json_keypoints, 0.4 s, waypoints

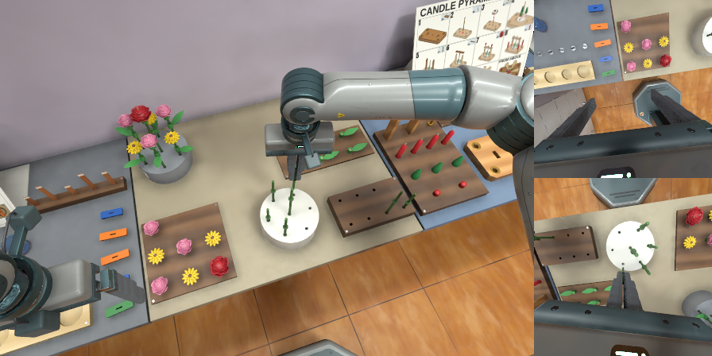R 629 -63 157, 2 -1 -100, 26 96 0, 5. L 442 354 244, 0 0 -100, 0 -100 0, 128. Base. Camera 298 90 793, 47 -12 -88, -29 -96 -2
{"right": {"points": [626.6, -61.6, 276.5, 625.6, -74.6, 156.6, 632.1, -50.9, 156.5]}, "left": {"points": [442.5, 354.7, 364.5, 442.4, 280.4, 244.6, 442.3, 428.4, 244.3]}, "base": [0.0, 0.0, 0.000]}

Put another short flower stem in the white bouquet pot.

{"right": {"points": [620.2, -60.6, 269.8, 620.7, -71.9, 149.9, 626.0, -52.6, 149.8]}, "left": {"points": [442.6, 354.9, 364.4, 442.5, 280.6, 244.6, 442.3, 428.6, 244.2]}}
